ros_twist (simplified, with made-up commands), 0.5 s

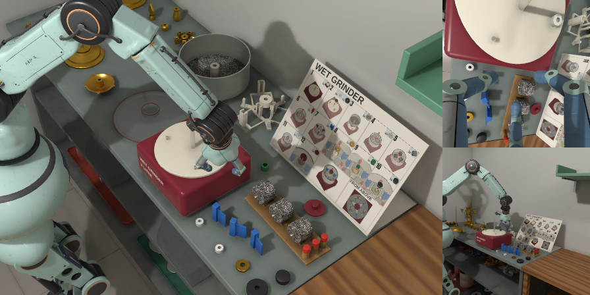R 406 -344 184, 27 25 -93, 94 -28 19, 61, tips 0 -39 147, 34 19 147, -33 19 147. Base. Camera -229 -1202 1365, 41 55 -73, 81 -59 0

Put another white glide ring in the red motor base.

twist: {linear: {x: -0.071, y: -0.022, z: -0.051}, angular: {x: -0.08, y: -0.32, z: 0.66}}
gripper: {position: 0.062}
thumb: {thumb_x: 0.000, thumb_y: 0.000, thumb_z: 0.000}
index: {index_x: 0.000, index_y: 0.000, index_z: 0.000}
middle: {middle_x: 0.000, middle_y: 0.000, middle_z: 0.000}
cmd_vel: {linear: {x: 0.000, y: 0.000}, angular: {z: 0.000}}
